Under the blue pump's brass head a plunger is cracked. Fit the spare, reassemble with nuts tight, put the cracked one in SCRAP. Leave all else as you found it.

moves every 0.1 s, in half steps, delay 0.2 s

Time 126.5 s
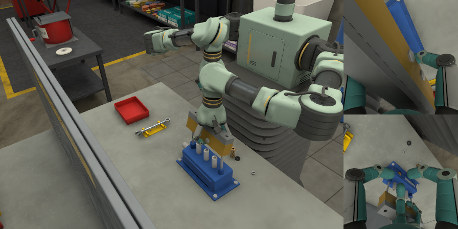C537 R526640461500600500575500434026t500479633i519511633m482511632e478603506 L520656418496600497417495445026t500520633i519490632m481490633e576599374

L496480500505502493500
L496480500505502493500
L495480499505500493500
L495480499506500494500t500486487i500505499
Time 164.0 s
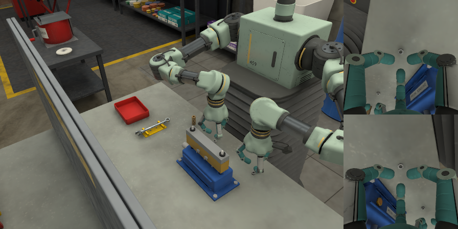C537 R530683456500600500593500463027t500478633i518510632m481511632e481630506 L559683412500600500498500400026t500521633i518490632m482489632e609623364

R501508502500514500500t500502499i498499499m502499499 L501508502500482500500t500499499i498501499m501501499
R501528502500538500500t500504498i495498498m504498498 L501526502500452500500t500496498i496502497m504502498
R501544502500556500500t500501499i499500499m501499499 L501542502500432500500t500499500i499500500m501500500
R501552502500556500500t500502499i497498499m503498499 L502552503500428500500t500498499i497501499m503501499
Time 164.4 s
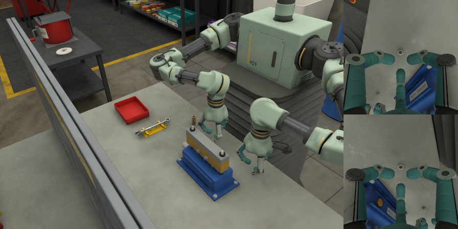C537 R530684456501600500592500460025t500479632i518510632m482510632e481630506 L559684412500600500501500400025t500521632i518490632m482490632e609623364

R501548502498544501500t500499501i502501501m499500501 L501548502500444500500t500501501i501499502m499499502
R499538503 L501540502500466500500
R499526503 L501526502
R499514503m499501501
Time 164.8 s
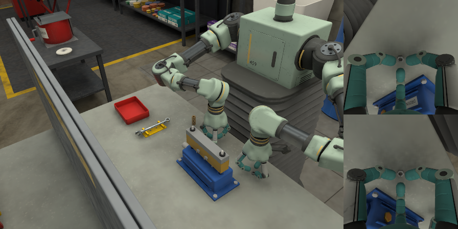C537 R530692456501600500578500437021t500481632i516509631m484509631e483638508 L559692412500600500536500407021t500519632i516491632m484490632e610630365

hold
hold
hold
hold
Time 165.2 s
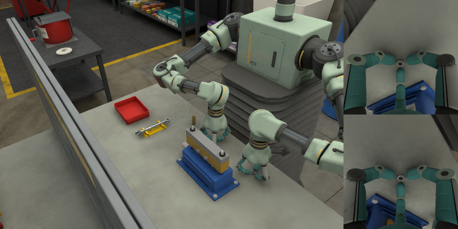C537 R530695456500600500576500434023t500480632i517510632m483510632e484641509 L559694412500600500540500408023t500520632i517490633m483490633e611633366

Rt500505500i496498500m504498500 Lt500495500i496503500m504503500
hold
Rm504498500 Li496503500m504503500
Rt500504500i496498500m504497500 Lt500496501i495502500m505503500
Rt500504500i496498500m504497500 Li495502500m505503500
Rt500504500i496498500m504498500 Lt500496500i495502500m505503500
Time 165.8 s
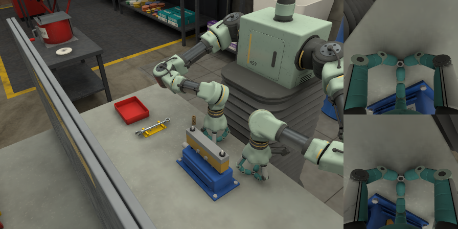C537 R530695456500600500576500435016t500485632i514508632m486508632e484641509 L559695412500600500539500408015t500515632i513493633m486492633e611633366

Rt500499500i500500501m502499500 Lt500500499i499501499m502501499
Rt500501499i498498498m503499498 Lt500498497i496502496m504502496
Rt500502497i496497496m505497496 Lt500497497i495503495m505503495
Rt500503498 Lt500497498i496502496m504502496
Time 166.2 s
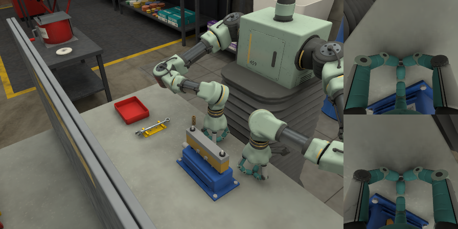C537 R530695456500600500576500435010t500488633i511507633m489506633e484641509 L559694412500600500539500408009t500513633i511494634m489494634e611633366

R502494503t500503498i495498497 L502494503i496502498
R502486503t500503499i496498498m504498498 L502486503m503502498
R501478502 L501478502i497502498
R501472502m503498498 L499472503e493480495
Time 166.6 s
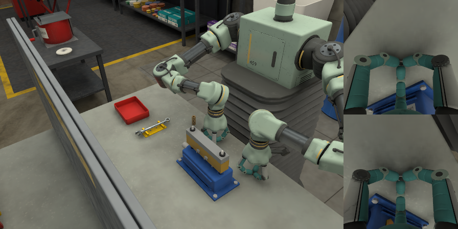C537 R530695456500600500576500435008t500488632i511506631m490506632e484641509 L559694412500600500539500408008t500513632i510494632m490494632e611633366

R498454501500490500500 L499464503
R496426498500468500500 L499456503
R491410492500436500500 L498446501
R486412487500402500500 L496440500500498500500
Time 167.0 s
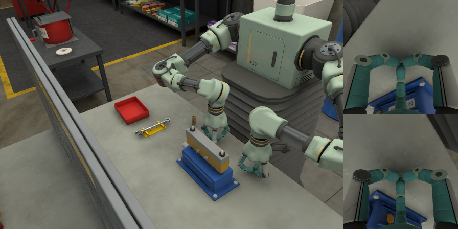C537 R530691456500600500576500435008t500488632i511506632m490506632e483638508 L559691412500600500540500408008t500513632i510494632m490495632e611630365

R481424483500378500500 L489436497
R480434481500364500500 L481436495
R479438480500358500500 L474434494500498500500
R479440480500356500500 L468434493
